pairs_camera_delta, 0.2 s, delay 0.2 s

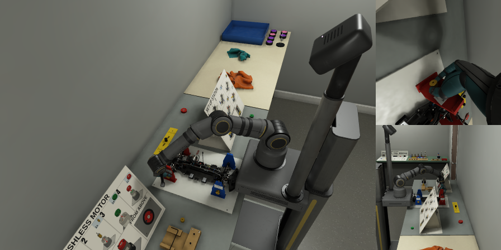R -101 254 1228, 61 35 71, -79 13 60, 8, tips 13 25 104, 13 55 105, 5 36 62. Base. Camera 1066, -6 -73 -68

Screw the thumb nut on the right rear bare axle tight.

position x=+1 y=+0 z=+0 rotation rx=+1.5 ry=-3.0 rz=+2.7 grip=-8 thumb thumb_x=+2 thumb_y=+19 thumb_z=-7 index index_x=+3 index_y=-20 index_z=-8 middle middle_x=+0 middle_y=+0 middle_z=-2 | base forward=+0 left=+0 turn_left=+0.0
